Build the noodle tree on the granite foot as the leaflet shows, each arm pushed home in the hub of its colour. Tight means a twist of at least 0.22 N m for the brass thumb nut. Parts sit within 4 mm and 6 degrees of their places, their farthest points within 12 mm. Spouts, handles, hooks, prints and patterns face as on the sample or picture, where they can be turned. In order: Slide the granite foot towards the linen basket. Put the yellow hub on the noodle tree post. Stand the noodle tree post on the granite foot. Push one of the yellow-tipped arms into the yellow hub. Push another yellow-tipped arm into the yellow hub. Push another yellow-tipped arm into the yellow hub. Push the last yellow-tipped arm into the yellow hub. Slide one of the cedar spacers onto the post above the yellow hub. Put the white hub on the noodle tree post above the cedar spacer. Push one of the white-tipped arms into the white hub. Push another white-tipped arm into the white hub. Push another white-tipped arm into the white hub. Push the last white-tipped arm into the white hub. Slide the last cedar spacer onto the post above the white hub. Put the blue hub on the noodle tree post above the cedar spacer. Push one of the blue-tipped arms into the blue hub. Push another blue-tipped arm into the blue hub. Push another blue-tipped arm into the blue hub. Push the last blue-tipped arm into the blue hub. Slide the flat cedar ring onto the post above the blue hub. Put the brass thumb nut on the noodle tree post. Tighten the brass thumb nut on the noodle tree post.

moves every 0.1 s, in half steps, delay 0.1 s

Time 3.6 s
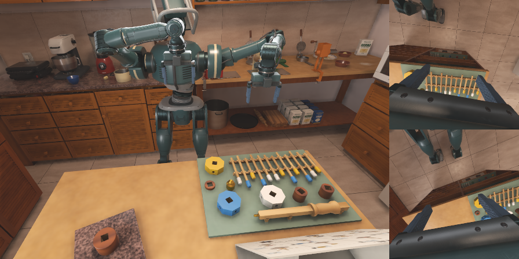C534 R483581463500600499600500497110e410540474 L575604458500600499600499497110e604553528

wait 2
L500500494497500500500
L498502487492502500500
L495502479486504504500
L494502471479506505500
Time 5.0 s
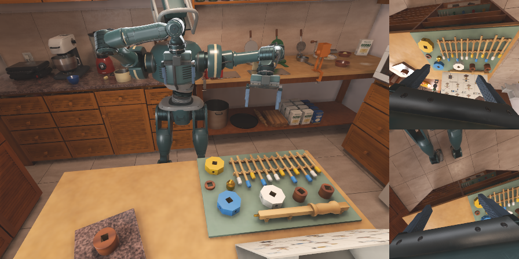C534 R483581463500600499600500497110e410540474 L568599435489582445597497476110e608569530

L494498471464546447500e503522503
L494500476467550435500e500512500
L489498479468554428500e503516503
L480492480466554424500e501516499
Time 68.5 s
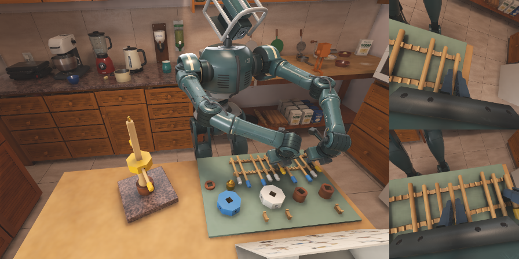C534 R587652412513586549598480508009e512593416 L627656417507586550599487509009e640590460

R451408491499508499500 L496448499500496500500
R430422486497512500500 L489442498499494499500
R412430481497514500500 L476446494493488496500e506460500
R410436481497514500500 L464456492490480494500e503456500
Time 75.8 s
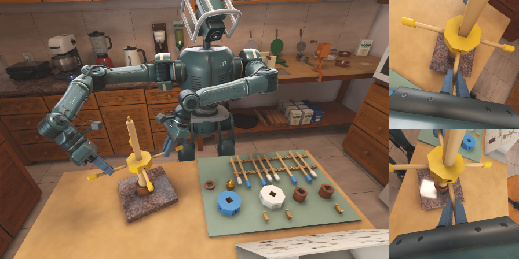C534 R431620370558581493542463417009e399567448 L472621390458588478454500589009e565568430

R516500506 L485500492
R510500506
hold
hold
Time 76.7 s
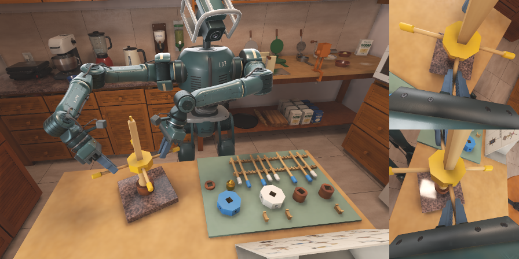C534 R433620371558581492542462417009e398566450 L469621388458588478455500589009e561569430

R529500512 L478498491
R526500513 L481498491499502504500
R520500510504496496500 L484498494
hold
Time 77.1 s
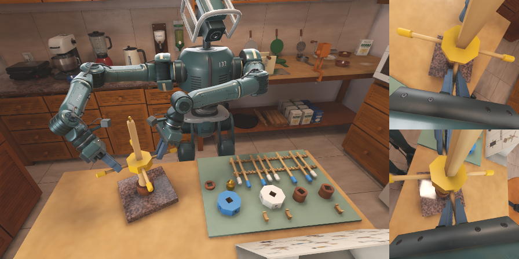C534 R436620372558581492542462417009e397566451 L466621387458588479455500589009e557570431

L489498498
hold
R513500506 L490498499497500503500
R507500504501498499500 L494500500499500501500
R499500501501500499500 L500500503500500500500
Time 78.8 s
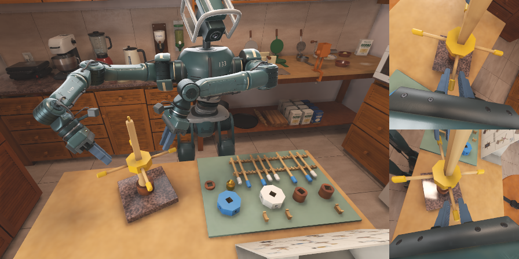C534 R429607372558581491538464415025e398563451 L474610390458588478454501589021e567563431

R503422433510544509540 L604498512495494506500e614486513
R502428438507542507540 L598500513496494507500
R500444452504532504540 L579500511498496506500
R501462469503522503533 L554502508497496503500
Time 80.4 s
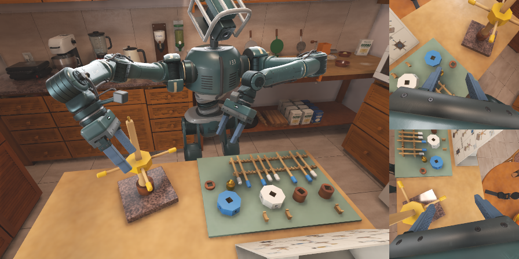C534 R464585345548586485520473406094e434553427 L531608396459584463436502577058e619560452

L497500500 B499507517
hold
hold
hold
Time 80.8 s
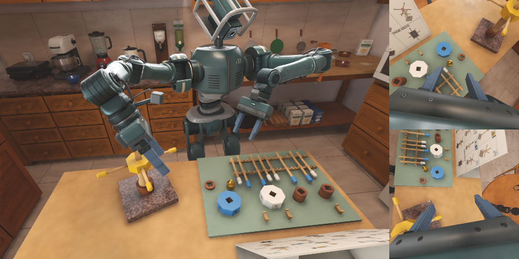C534 R479585343549586489526473407094e444553423 L543608398462583460431502572058e627560460

hold
hold
hold
hold
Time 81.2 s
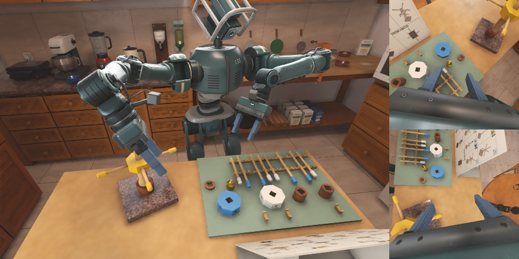C534 R478585343549586489526473407094e444553423 L542608398462584461431502572058e626560460

R516510506501510501500 L514506496499498501500
R536522511501520501500 L532514491
R556536518503532503500e462498525 L553522486497496503500
R572546524503542503500e464500522 L567526482495496503500
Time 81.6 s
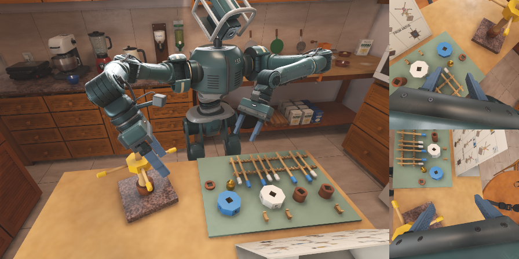C534 R483589345547587484517474405094e439552426 L546610397462583460430502571058e630563462

R584552529501548501500e474504514 L575530479493496505500
R588554530501550499500e489502506 L578532479495494506500
R591556530501550496500e503502497 L579534477495494506500
R589556529500550494500e518498489 L579532477493494505500
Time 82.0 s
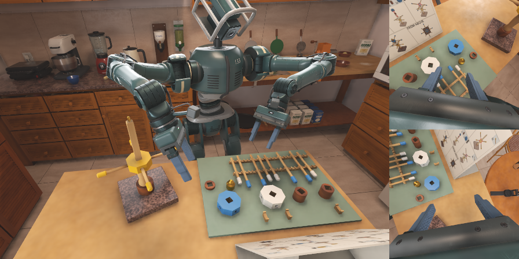C534 R501600350539587470483475405094e436553427 L562616393460580455427503569058e640569469

R590556532498552493500e530494484 L579534477493494505500
R590556532497552492500e541498478 L581532478493494505500
R588554530495552488500e552502472 L581532478495494506500
R589556529495550485500 L579532477495494506500
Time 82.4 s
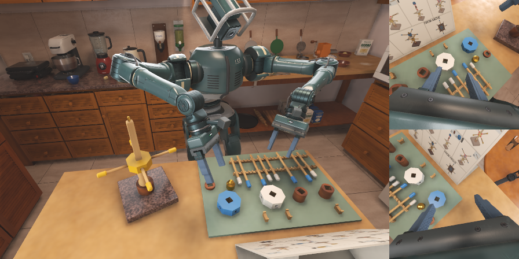C534 R517610356531585458453475415094e441552424 L577622389459577450425503566058e646574475

R588554528493550483500 L577532477495494506500
R588554530492550485500 L579532477493494505500
R588552530490548481500 L581532478492496506500
R588554530489548479500 L581532478495496506500
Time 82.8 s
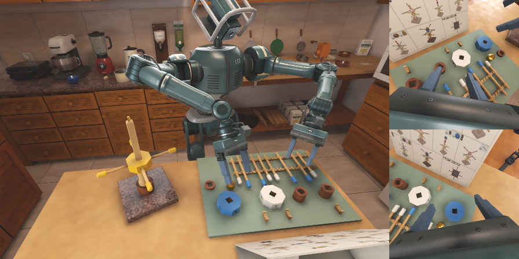C534 R536622362522580444424478439094e458552418 L594629384458573445422503563058e650581481

R589554529489548477500 L579532477495494506500
R588552528487544475500e612546485 L577530477495494506500
R582550528487542475500e609548495 L575530479493494505500
R575544527486538477500 L568526481493496505500
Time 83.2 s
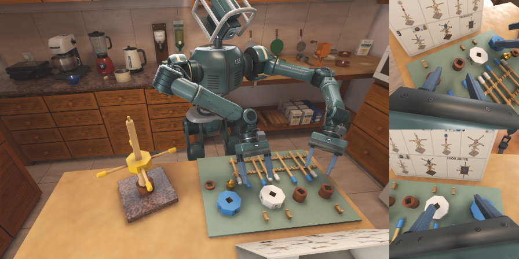C534 R555633369514572432406488469094e481560413 L611636380457568441420501560058e652589484

R559534521488528481500 L553522486496498504500
R539522513492518488500 L533514490497498503500
R517512507497510492500 L515506495
R506504502
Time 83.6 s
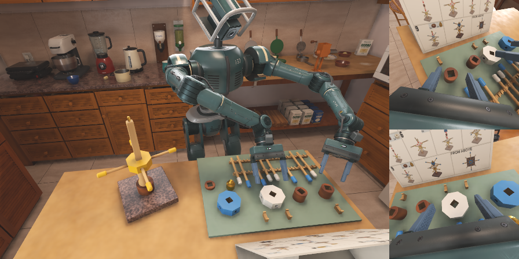C534 R569641373507564423400500491094e499570414 L623641377456565438419501558058e651594485

R500500500
L500500500
R500502497 L500502497
R499512489 L494514492
R500526479499500501500 L488526484
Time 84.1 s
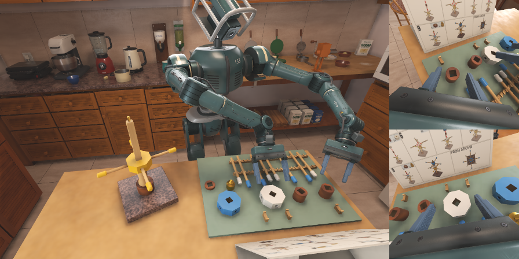C534 R569641373507564423400501492094e499570414 L623641377456565438418501558058e651594485

R500540473 L486540480
R501546472 L483548480
R500544482500498500500 L489544488
R500536492 L495536493
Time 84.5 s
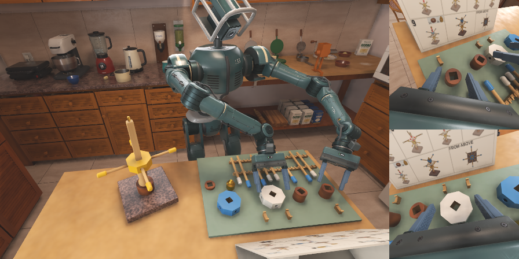C534 R569650368507563423400500492094e501578414 L620650372456565438419501558058e647600480

R499530499 L500530497
R500524500 L500526500
R500516500 L500514500
hold
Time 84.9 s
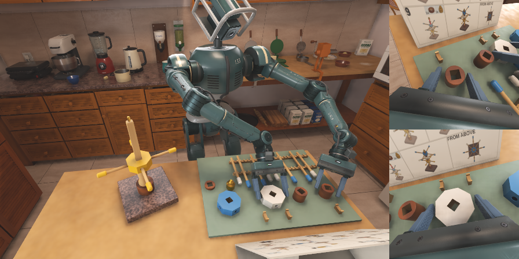C534 R569656367507564423400500491094e502581414 L620656372456565438419501558058e645602479

hold
R501500501500500500460 L500500500500500500460
R500500500500500500460 L500502500500500500460
R500500500500500500460e504494501 L500502500500500500460
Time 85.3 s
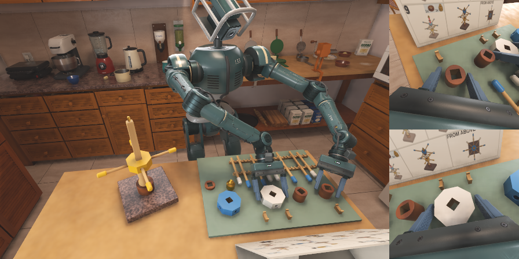C534 R569656367507563423400500491091e502581414 L620656372456565438419501558056e645602479

R500498500500500500460 L500500500500500500460
R500498500500500500490 L500500500500500500490
R500500500500500500490 L500500500500500500490
R500500500500500500490 L500500500500500500490
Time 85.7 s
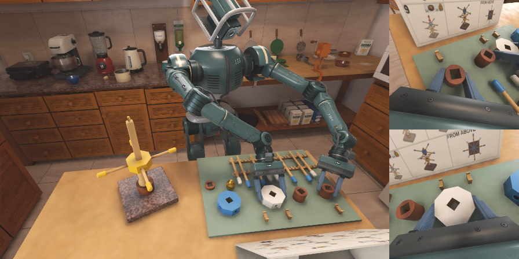C534 R569656367507563423400500491080e502581415 L620656372456565438419501558041e645603479

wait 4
R500476500 L500480500
R500452500 L499458501
R496424499501498501500 L496430502
R489408501504492504500 L490416502
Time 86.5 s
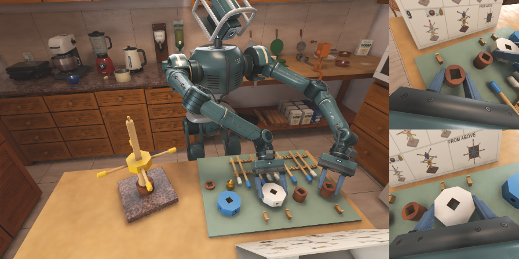C534 R569651367507564423400500491080e501578414 L620652372456565438418501558041e646600479

R474402499510482506500e440420495 L478408504500504500500e516446503
R457410500516470509500e416420498 L462412509501508499500
R446414497519462512500 L448416510501510499500
R443418500520456510500 L438424512501512499500
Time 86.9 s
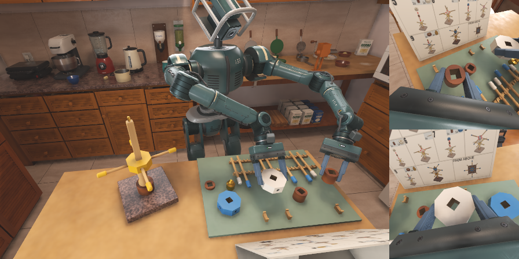C534 R564632367514569429402497478080e489562413 L615634373455565439420501560041e649590480

R442418502519452509500 L436426512501512499500
R441418501516452506500 L434426514500512500500
R441418501513450504500 L434426514500512500500
R439416499511448502500 L434426514500512500500
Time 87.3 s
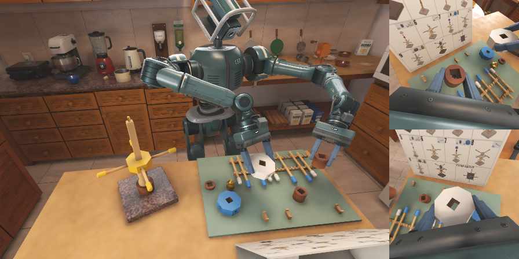C534 R552615368530579446415496447080e465553416 L602618375451566443425501566041e649582479

R441418501510448501500 L436426512501512501500
R441416501507450498500 L436424512501512501500
R441416503505448494500 L436424515500514500500
R441416503502448491500 L436426515500512500500e479458481
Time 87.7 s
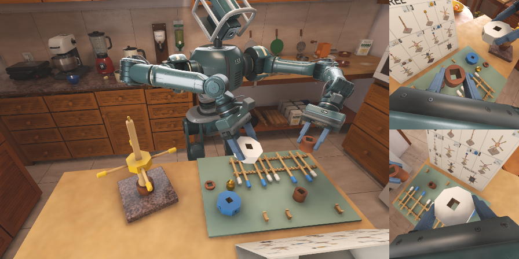C534 R539597368546582466440500420080e447554421 L588602378446566448431501572041e646575475

R439414502501448487500 L436424512500512500500e476456482
R439412502499450486500 L436426512500512500500
R441412501496450483500 L434424514499512501500
R442416502495452482500 L437428514499512501500
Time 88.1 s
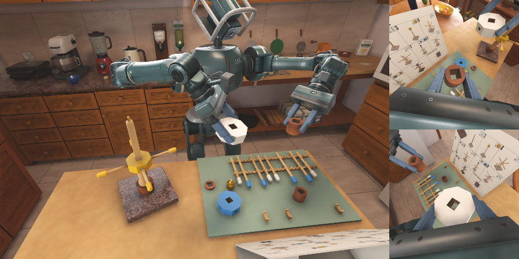C534 R526578368562578487474505404080e439557424 L574586381442566453438501578041e641566471

R445418502495458479500 L438428512499512501500
R452426503493464481500 L444434512499510501500
R465446501495472485500e513488498 L457448510499508501500
R476464500497480489500 L471464506500506500500
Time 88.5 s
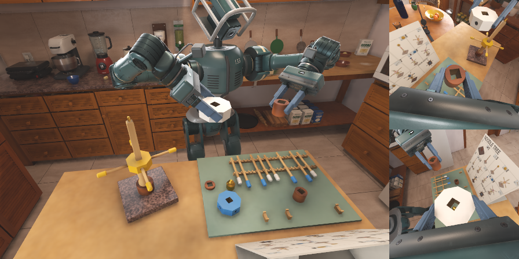C534 R514561369573568505505502400080e439557424 L561571383438565457444501583041e634559466

R489482501497490495500 L485482502
hold
R500498500
hold
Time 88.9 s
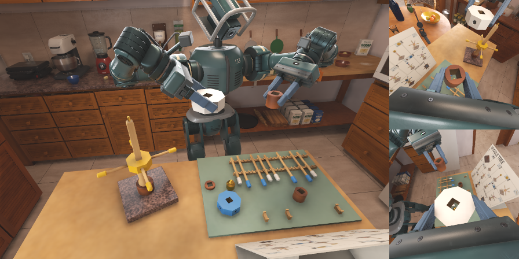C534 R510556369576564511514500401080e440556423 L557566384437566459447501585041e631557465

B500499499
B500497492
L500500500 B500491478
B500485461
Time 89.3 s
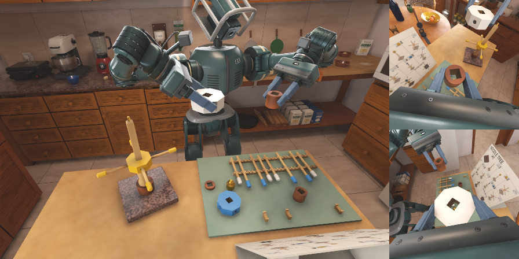C534 R508556369576565509513500401080e437556425 L555566383436565460448501585041e628557462

B499479448
B498475437
B498472430
B498472428
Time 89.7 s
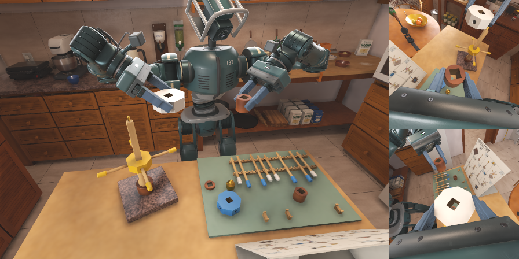C534 R480556371576564499499500400080e419556435 L529566379431565469460501592041e614557448

B498472429
B499474435
B499478445
B499483457
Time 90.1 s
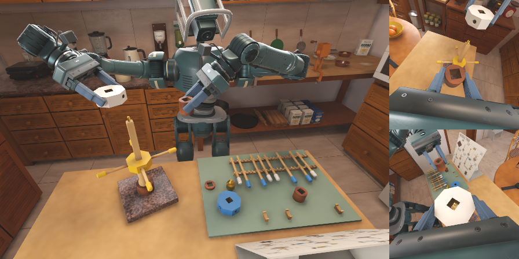C534 R439556381575564483479500402080e393556456 L489566379426566484479501598041e586557429

B499489472
B500496488
hold
hold
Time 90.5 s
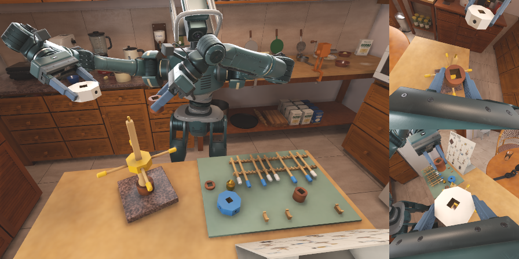C534 R422556389573564477470500405080e383556468 L471566382425566490488501599041e573557423

hold
hold
L477500498
L453500496
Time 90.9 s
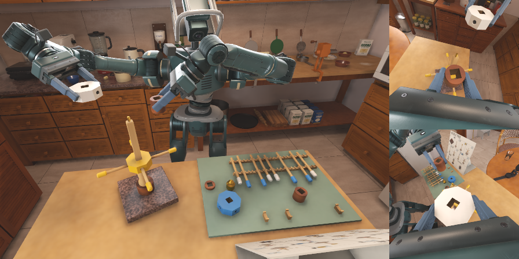C534 R423556388573564477470500405080e383556467 L472566382425565490488501599041e574557423

L430500494
L419500495
L419502495
L430508494
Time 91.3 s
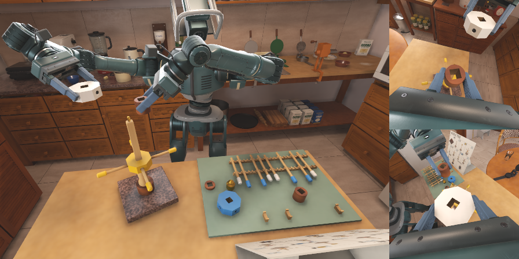C534 R423556388573564477470500405080e383556467 L459566381425566491489501599041e561555421

L456516495
L481524497
L497526500
L501524501501502501500
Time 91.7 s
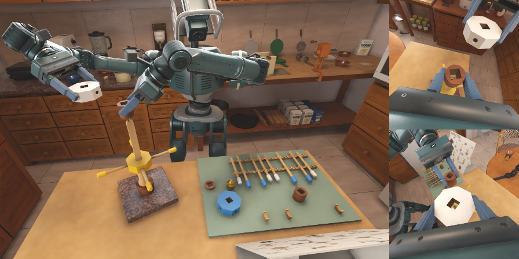C534 R423556388573564477470500405080e383556467 L449569380425566490488501599041e551556421

L500522500
R500500500 L500520500500500500500
L500518500
L500514500
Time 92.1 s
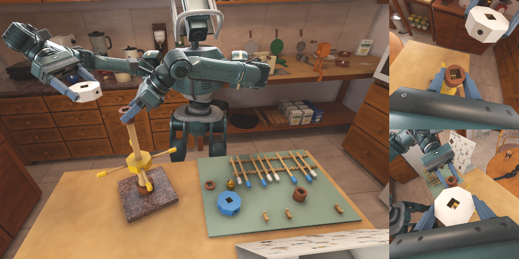C534 R423556388573564477470500405080e383556467 L449574380425565491489501599041e553559420

L500510500
hold
hold
hold
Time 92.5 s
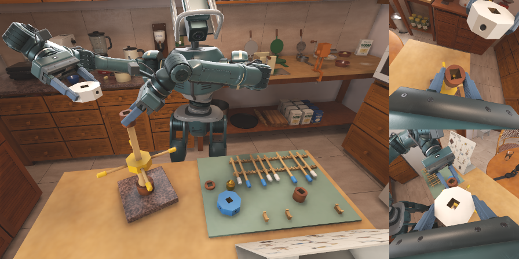C534 R423556388573564477470500405080e383556467 L449576380425565491489501599041e553560420

hold
hold
hold
L503500500
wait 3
L500518500
L500540500
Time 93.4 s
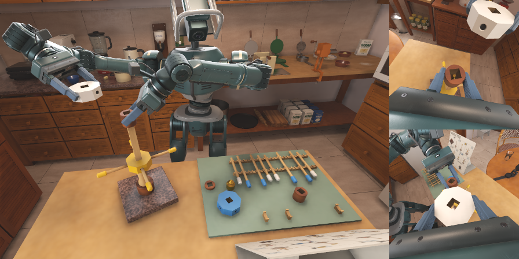C534 R423556388573564477470500405080e383556467 L449576380425565491489501599041e554560420

L500558500
L500566500
L500570500
L503572500500502500500
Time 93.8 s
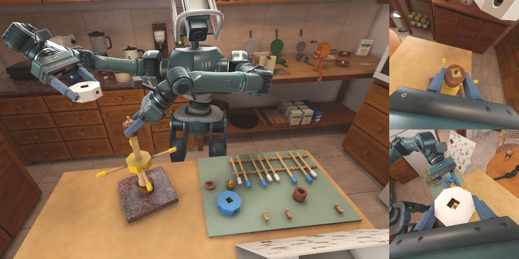C534 R423556388573564477470500405080e383556467 L449587380425565491489501599041e556565419

L501572501
L500570500
L500562500
L501552501
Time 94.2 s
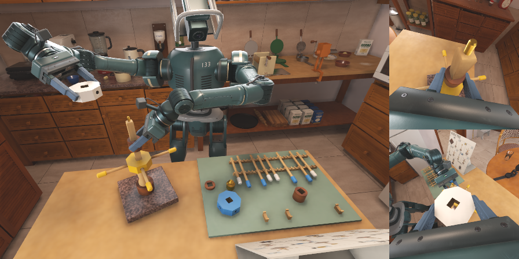C534 R423556388573564477470500405080e383556467 L449602380425565491490501599041e557573418

L501536501
L500526500
L500514500
hold
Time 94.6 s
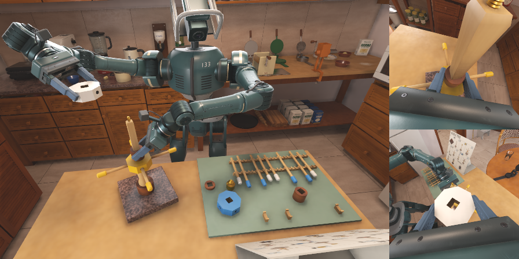C534 R423556388573564477470500405080e383556467 L449611380425565491490501599041e558578417

hold
L500500500500500500517
hold
hold
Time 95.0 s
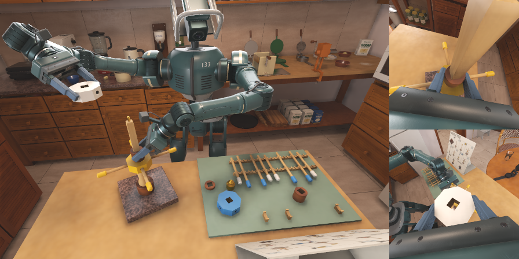C534 R423556388573564477470500405080e383556467 L449612380425565491490501599045e558578417

hold
hold
hold
R500504500 L510492501e510486501
R500510503 L526478501e526480501
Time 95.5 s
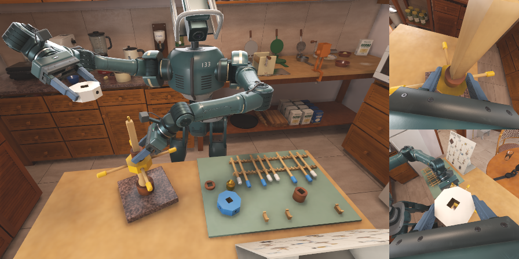C534 R423556388573564477470500405080e383556467 L449612380425565491490501599058e558578417

R500520503 L548462503
R500526503 L568452505
R499532504500502500500 L586458499
R499530504 L593478492
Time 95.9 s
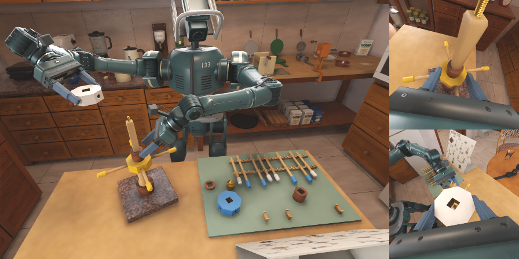C534 R423561389573564477470500405080e381559469 L461603380425565491489501599058e571573419

R499526504 L586492491
R500520503 L563498492
R500514503 L539500495
hold
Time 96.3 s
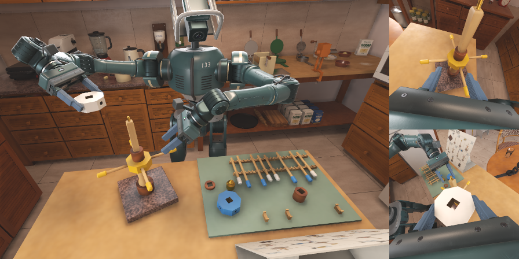C534 R423566389573564476469500405080e379561471 L476601379425565491489501599058e581574421

hold
hold
hold
hold
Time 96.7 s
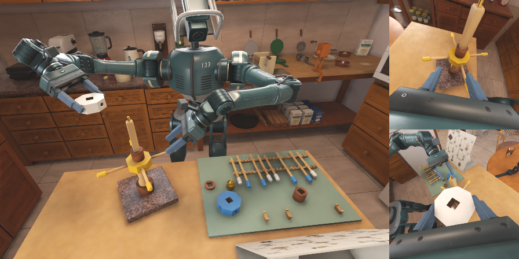C534 R423567390573564476469500405080e379562471 L478602379425565492490501599058e583575422

R501498499
L500500500
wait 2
R521500495
R543500488
